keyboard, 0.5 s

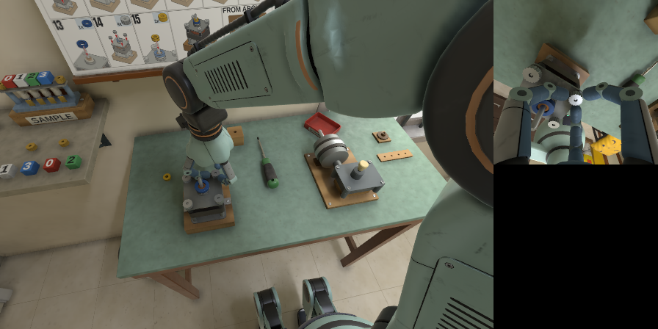R -74 455 299, 0 100 0, 96 0 27, 24, tips 0 -20 132, 17 10 132, -17 10 132. Base. Camera 571, 0 81 59, 100 0 0

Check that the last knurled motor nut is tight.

> f1 s1 x24 thumb 0 15 -8 index -19 -11 -13 middle 19 -11 -12
